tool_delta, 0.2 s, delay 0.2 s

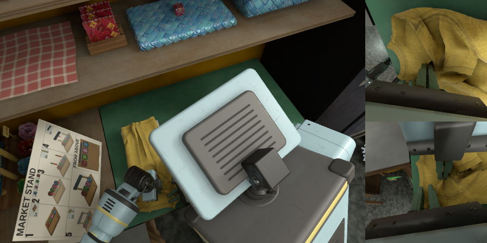R -86 944 209, -66 71 -24, -35 -2 94, 12. L -140 956 241, 20 98 4, -10 -2 99, 3. Base. Camera 980, -3 86 52, 100 4 0

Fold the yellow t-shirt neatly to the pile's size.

R496500513500501500497 L500500500500500500501 B500500500
